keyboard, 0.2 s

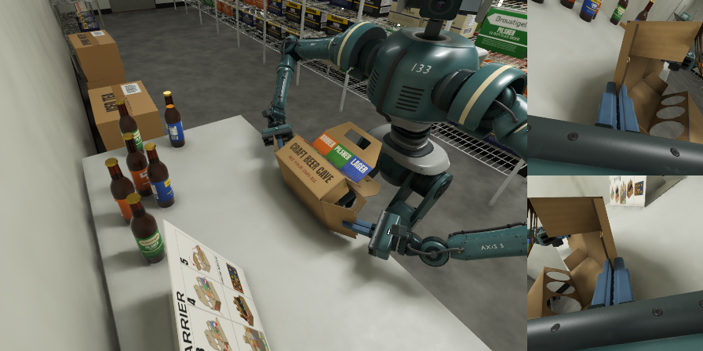R 61 616 836, 2 15 -99, -96 29 2, 1. L 234 616 521, -82 17 54, 49 -29 82, 1. Base. Camera 1507, 1 65 76, 100 -1 0

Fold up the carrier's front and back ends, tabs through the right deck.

R> a2 r1 s1 i1 l2 x1 L> a2 r1 s1 i1 l1 x1
